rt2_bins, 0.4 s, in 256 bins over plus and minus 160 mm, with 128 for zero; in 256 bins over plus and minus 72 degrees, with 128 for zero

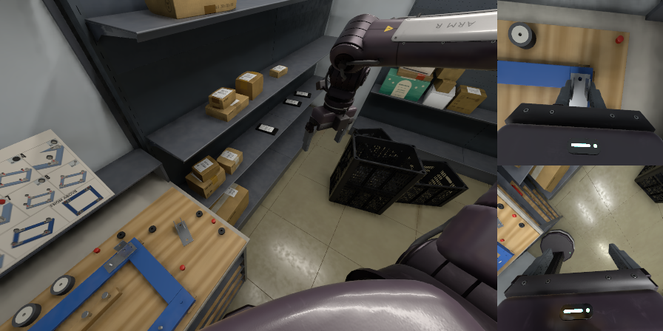R 469 -394 416, 0 0 -100, 0 -100 0, 110. L 279 673 107, -21 31 -93, 83 56 0, 31. Base. Camera 130 -25 792, 63 -23 -74, -34 -94 0

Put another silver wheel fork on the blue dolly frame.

0 128 128 128 128 128 128 0 131 129 123 129 128 129 254 128 128 128
